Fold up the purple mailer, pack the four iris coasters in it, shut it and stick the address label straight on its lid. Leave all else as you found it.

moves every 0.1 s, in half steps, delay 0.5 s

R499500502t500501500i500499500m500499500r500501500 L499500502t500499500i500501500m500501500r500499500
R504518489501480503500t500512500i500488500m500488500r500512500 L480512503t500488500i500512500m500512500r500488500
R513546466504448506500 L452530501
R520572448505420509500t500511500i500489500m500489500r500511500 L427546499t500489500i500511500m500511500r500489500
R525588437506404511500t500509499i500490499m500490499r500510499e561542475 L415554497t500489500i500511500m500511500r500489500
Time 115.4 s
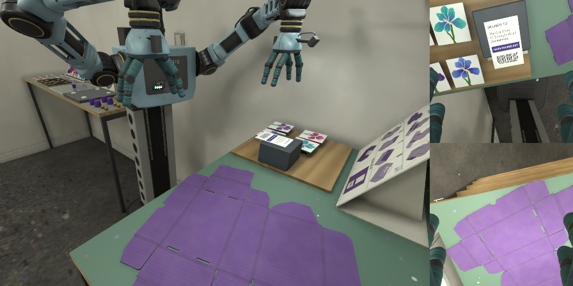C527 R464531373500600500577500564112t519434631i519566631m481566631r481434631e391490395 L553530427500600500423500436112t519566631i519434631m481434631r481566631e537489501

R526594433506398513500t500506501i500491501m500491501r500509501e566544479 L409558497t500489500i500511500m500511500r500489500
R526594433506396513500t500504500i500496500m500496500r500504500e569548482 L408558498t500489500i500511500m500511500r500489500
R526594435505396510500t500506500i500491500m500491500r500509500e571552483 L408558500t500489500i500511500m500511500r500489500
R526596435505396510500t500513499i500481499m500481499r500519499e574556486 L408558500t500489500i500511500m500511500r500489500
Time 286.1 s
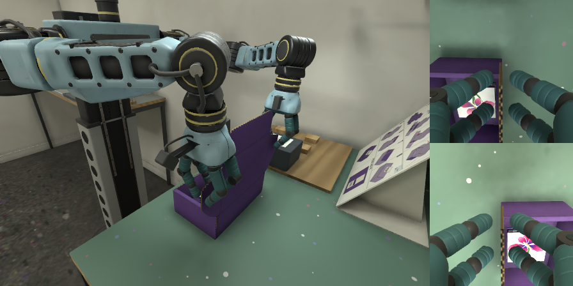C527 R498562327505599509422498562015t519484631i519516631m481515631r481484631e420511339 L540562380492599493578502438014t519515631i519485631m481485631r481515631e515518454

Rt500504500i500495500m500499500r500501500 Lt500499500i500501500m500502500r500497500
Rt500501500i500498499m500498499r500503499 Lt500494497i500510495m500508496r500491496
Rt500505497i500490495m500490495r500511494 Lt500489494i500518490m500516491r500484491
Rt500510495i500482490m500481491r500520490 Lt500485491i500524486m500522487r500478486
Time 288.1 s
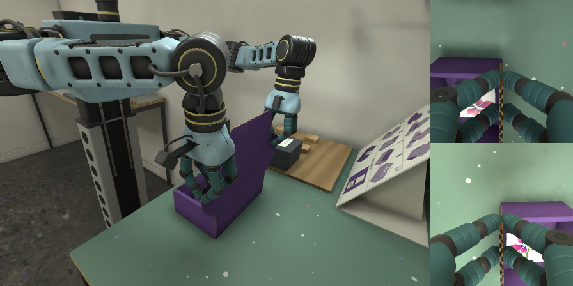C527 R498562327505599509422498562000t519493630i519506631m481507631r481493631e420511339 L540562380492599493578502438000t519507630i519493631m481493630r481507631e515518454

R472506538497592481500 L456504519481408493500
R476508540498592478500 L456508515479410494500
R478510541499590474500 L454510512475410492500
R480512541499590470500 L455512510472410494500
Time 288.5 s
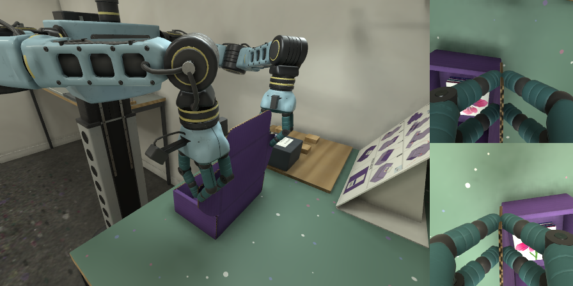C527 R496562329511599504440504580000t519493630i519506631m481507631r481494631e411510334 L537562382499599488592496460000t519507630i519494631m481493630r481507631e519521463

R483514543502590468500 L454514508470410495500
R486518542503588465500r500520488 L455516504465412495500
R489520539503584460500 L459518501462416494500
R490522537502576458500 L461520502458426492500
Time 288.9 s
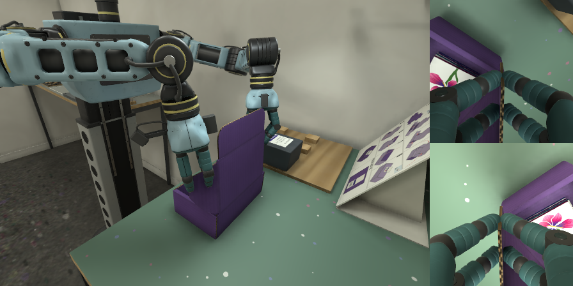C527 R492563335521597492489511599000t518493630i519506631m481507631r481494631e403510331 L531563384513597480599489511000t518507630i519494631m481493631r481506630e520525471

R489526534499564454500 L464524503455436489500
R484532530491548451500e488528497 L467532508454452480500t500486493i500521488r500482490
R479540526482532448500 L469538514454468469500
R477546521473516449500 L472544517457484462500
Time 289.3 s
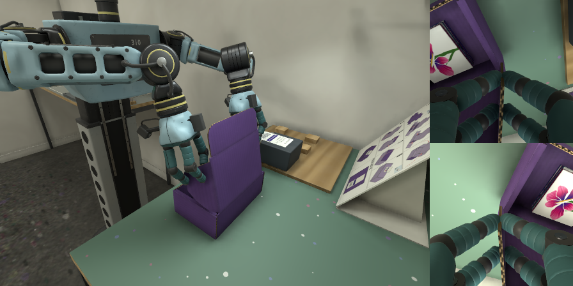C527 R490566342532592478539508592000t518493630i519506631m481508631r481495631e399512330 L524566385528592474580492559000t518507630i519494631m481492631r481506630e520530474

R477546519467506453500i500480489r500518490 L476546518460494459500e487536534
R484534513474500466500 L482534514474500468500
hold
hold
